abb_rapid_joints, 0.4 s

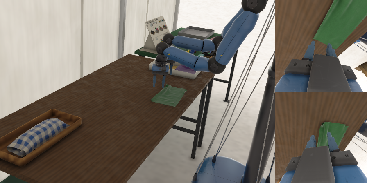R joints -19 25 71 0 -99 89, 548 -54 905, -5 -1 -100, -94 -35 5, 42. L joints -5 14 87 1 -101 -66, 520 178 905, 0 -1 -100, -94 -33 0, 42. Torso joints 782. Base. Camera -31 1911 1632, 34 -85 -40, -92 -39 7
T_ROB_R: MoveAbsJ [-19.0,25.0,70.8,0.2,-98.6,88.5], vmax, fine, tool0;
T_ROB_R: g_MoveTo 42.0;
T_ROB_L: MoveAbsJ [-4.7,13.8,87.5,0.5,-101.3,-65.8], vmax, fine, tool0;
T_ROB_L: g_MoveTo 41.8;
Set_torso [782.4];
Set_base [0.0,0.0,0.0];

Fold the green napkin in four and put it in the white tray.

T_ROB_R: MoveAbsJ [-19.9,23.2,75.6,-0.4,-98.9,80.6], vmax, fine, tool0;
T_ROB_L: MoveAbsJ [-6.5,6.8,98.4,-0.1,-101.6,-55.3], vmax, fine, tool0;
Set_base [-0.1,0.0,0.0];
